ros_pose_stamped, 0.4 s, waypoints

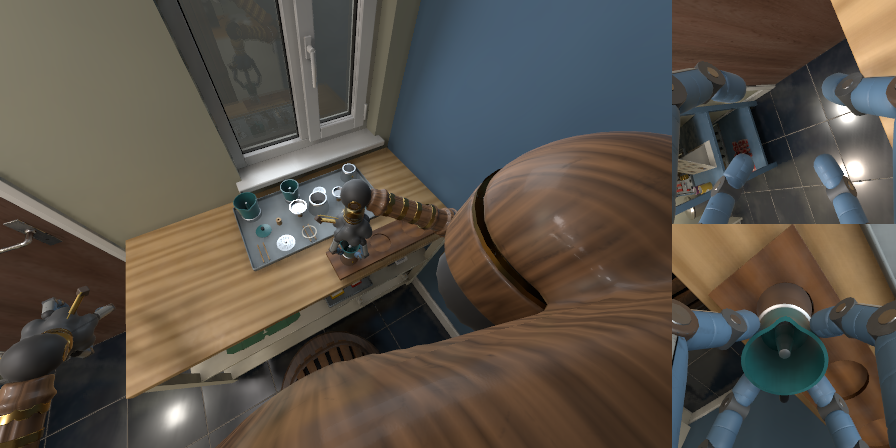R 410 -266 127, 0 0 -100, 12 -99 0, 63, tips 0 -41 178, 42 1 178, -1 42 178, -41 0 178. L 560 578 154, 59 40 -71, 28 -92 -29, 90, tips 0 55 179, 54 0 179, 0 -55 179, -54 0 179. Base. Head -29 57. Camera 95 -33 858, 48 -27 -83, -48 -88 0
right_pose: {position: {x: 0.4099, y: -0.2660, z: 0.1268}, orientation: {x: 0.998, y: 0.062, z: -0.001, w: 0.001}}
right_gripper: {position: 0.0630}
right_thumb: {thumb_x: 0.0000, thumb_y: -0.0406, thumb_z: 0.1780}
right_index: {index_x: 0.0416, index_y: 0.0007, index_z: 0.1781}
right_middle: {middle_x: -0.0010, middle_y: 0.0421, middle_z: 0.1784}
right_ring: {ring_x: -0.0413, ring_y: -0.0001, ring_z: 0.1781}
left_pose: {position: {x: 0.5604, y: 0.5782, z: 0.1540}, orientation: {x: -0.920, y: -0.083, z: -0.335, w: 0.187}}
left_gripper: {position: 0.0898}
left_thumb: {thumb_x: 0.0000, thumb_y: 0.0549, thumb_z: 0.1787}
left_index: {index_x: 0.0544, index_y: 0.0000, index_z: 0.1786}
left_middle: {middle_x: 0.0000, middle_y: -0.0545, middle_z: 0.1787}
left_ring: {ring_x: -0.0543, ring_y: 0.0000, ring_z: 0.1786}
base: {forward: 0.0000, left: 0.0000, turn_left: 0.000}
head: {pan: -0.500, tilt: 0.986}

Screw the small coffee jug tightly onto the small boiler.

right_pose: {position: {x: 0.4101, y: -0.2661, z: 0.1342}, orientation: {x: 0.998, y: 0.061, z: -0.001, w: 0.000}}
right_gripper: {position: 0.0718}
right_thumb: {thumb_x: 0.0000, thumb_y: -0.0469, thumb_z: 0.1782}
right_index: {index_x: 0.0476, index_y: 0.0007, index_z: 0.1782}
right_middle: {middle_x: 0.0000, middle_y: 0.0472, middle_z: 0.1786}
right_ring: {ring_x: -0.0466, ring_y: -0.0001, ring_z: 0.1782}
left_pose: {position: {x: 0.5604, y: 0.5782, z: 0.1539}, orientation: {x: -0.920, y: -0.083, z: -0.335, w: 0.187}}
left_gripper: {position: 0.0899}
left_index: {index_x: 0.0545, index_y: 0.0000, index_z: 0.1792}
left_middle: {middle_x: 0.0000, middle_y: -0.0536, middle_z: 0.1782}
left_ring: {ring_x: -0.0544, ring_y: 0.0000, ring_z: 0.1792}
base: {forward: -0.0005, left: -0.0004, turn_left: 0.000}
